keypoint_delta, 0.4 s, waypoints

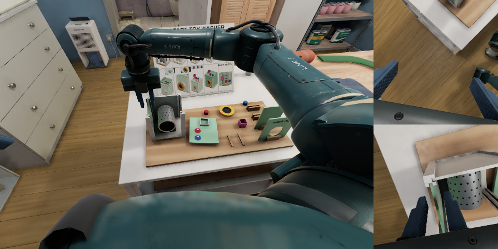R -138 373 425, 0 100 0, 99 0 16, 26. L -320 185 182, 9 93 36, 63 22 -74, 110. Base. Head -29 49. Camera 523, 0 75 66, 100 0 0

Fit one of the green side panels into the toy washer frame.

R530473496526501505475501497 B500500500
